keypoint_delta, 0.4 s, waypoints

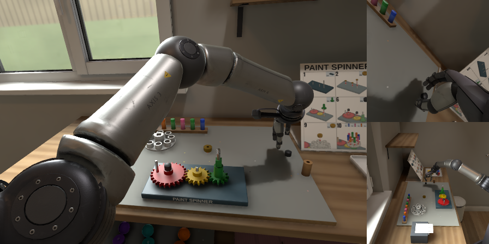R 265 355 580, 0 100 -1, 30 1 96, 31, tips 12 18 105, 20 61 105, 6 61 105, -8 34 55. Base. Camera 435, -3 43 90, 100 6 0

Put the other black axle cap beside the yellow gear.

R554524513502501507502500497t500500500i500500500m500500500r500500500
